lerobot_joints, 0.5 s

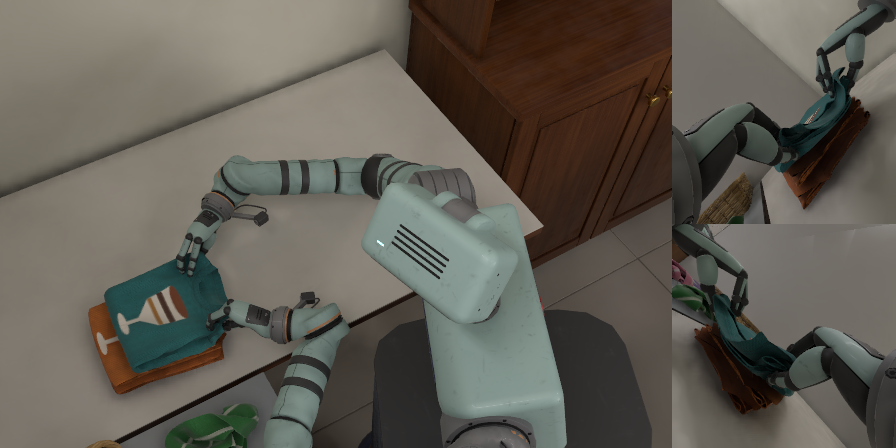R joints 19 49 4 95 139 -62 -55, 537 -278 69, 39 61 -70, 37 59 72, 5, tips 13 26 106, 19 43 106, 3 45 106. L joints 79 5 -85 97 19 -121 136, 484 -162 66, 71 -14 -69, -68 13 -72, 4, tips 11 -28 106, 15 -44 106, 3 -44 107. Torso joints 148. Base. Camera 329 569 1331, -5 -60 -80, -100 7 1
{"right_j1.pos": 19.3, "right_j2.pos": 49.1, "right_j3.pos": 3.6, "right_j4.pos": 95.5, "right_j5.pos": 138.5, "right_j6.pos": -61.8, "right_j7.pos": -55.1, "right_grip.pos": 7, "right_thumb_x.pos": 13.3, "right_thumb_y.pos": 26.1, "right_thumb_z.pos": 105.8, "right_index_x.pos": 19.3, "right_index_y.pos": 43.2, "right_index_z.pos": 105.9, "right_middle_x.pos": 3.4, "right_middle_y.pos": 44.6, "right_middle_z.pos": 106.2, "left_j1.pos": 78.6, "left_j2.pos": 5.4, "left_j3.pos": -85.2, "left_j4.pos": 97.2, "left_j5.pos": 19.2, "left_j6.pos": -121.1, "left_j7.pos": 136.0, "left_grip.pos": 4, "left_thumb_x.pos": 11.5, "left_thumb_y.pos": -27.9, "left_thumb_z.pos": 105.7, "left_index_x.pos": 15.0, "left_index_y.pos": -44.1, "left_index_z.pos": 105.9, "left_middle_x.pos": 2.5, "left_middle_y.pos": -44.0, "left_middle_z.pos": 106.6, "t1.pos": 147.5, "forward.pos": 0.0, "left.pos": 0.0, "turn_left.pos": 0.0}

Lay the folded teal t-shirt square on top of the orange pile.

{"right_j1.pos": 19.6, "right_j2.pos": 48.4, "right_j3.pos": 3.6, "right_j4.pos": 95.2, "right_j5.pos": 138.3, "right_j6.pos": -61.2, "right_j7.pos": -55.5, "right_grip.pos": 0, "right_thumb_x.pos": 14.1, "right_thumb_y.pos": 45.5, "right_thumb_z.pos": 99.9, "right_index_x.pos": 16.5, "right_index_y.pos": 30.7, "right_index_z.pos": 100.7, "right_middle_x.pos": 3.8, "right_middle_y.pos": 38.4, "right_middle_z.pos": 103.0, "left_j1.pos": 78.6, "left_j2.pos": 5.5, "left_j3.pos": -85.3, "left_j4.pos": 96.8, "left_j5.pos": 18.9, "left_j6.pos": -121.2, "left_j7.pos": 136.0, "left_grip.pos": 0, "left_thumb_x.pos": 13.9, "left_thumb_y.pos": -47.1, "left_thumb_z.pos": 99.7, "left_index_x.pos": 16.2, "left_index_y.pos": -31.2, "left_index_z.pos": 101.0, "left_middle_x.pos": 3.5, "left_middle_y.pos": -37.5, "left_middle_z.pos": 103.1, "t1.pos": 147.5, "forward.pos": 0.0, "left.pos": 0.0, "turn_left.pos": 0.0}
